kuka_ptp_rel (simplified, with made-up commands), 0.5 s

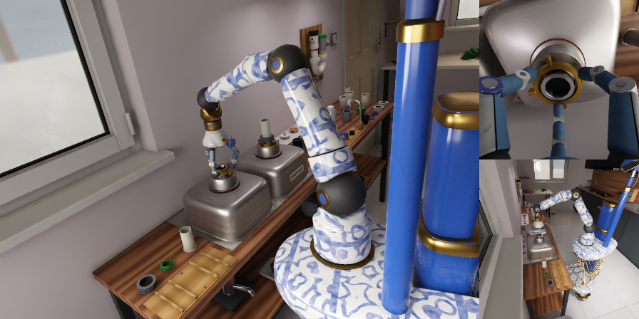R joints 46 27 26 91 -12 65 -50, 490 -216 196, 0 1 -100, 84 54 0, 64, tips 0 -42 146, 34 18 146, -35 19 146. Torso joints 469. Base. Camera -7 677 688, 39 -82 -42, -92 -36 -14

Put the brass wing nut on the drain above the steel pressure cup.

PTP_REL {A1 0.76, A2 -1.52, A3 0.10, A4 2.55, A5 0.53, A6 -1.15, A7 -0.40}
GRIP(71.0)
SET_thumb({thumb_x 0.0, thumb_y -9.9, thumb_z 0.9})
SET_index({index_x 14.8, index_y 5.9, index_z 3.0})
SET_middle({middle_x -14.4, middle_y 7.3, middle_z 3.2})
